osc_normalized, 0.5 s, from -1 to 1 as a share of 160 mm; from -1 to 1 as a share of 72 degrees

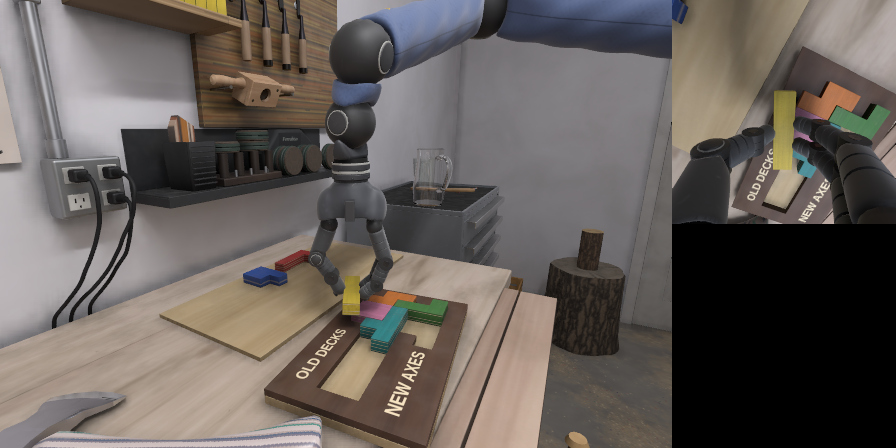R 711 -22 80, 0 -1 -100, -92 -40 0, 22, tips 0 -23 176, 15 21 178, -15 22 178. Camera 456 491 329, 47 -85 -24, -88 -48 -2

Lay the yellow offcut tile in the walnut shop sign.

[-0.289, 0.567, -0.039, -0.002, 0.003, -0.241, 0.91, 0.000, 0.000, 0.000, 0.000, 0.000, 0.000, 0.000, 0.000, 0.000]
